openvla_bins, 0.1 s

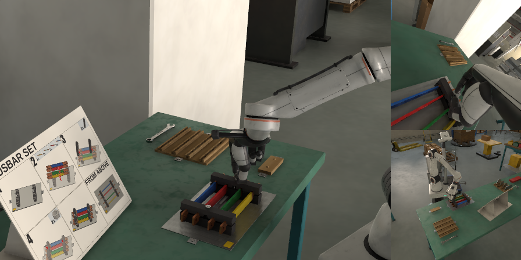R 120 134 1786, -3 89 46, -11 -46 88, 3, tips 25 49 155, 25 85 157, 9 62 105, -14 57 93, -30 55 84. Base. Camera 1772, 4 -91 -41

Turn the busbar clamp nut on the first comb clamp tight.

128 128 129 130 103 117 5 128 128 128 128 128 128 128 128 128 128 128 128 128 128 128 128 128 128
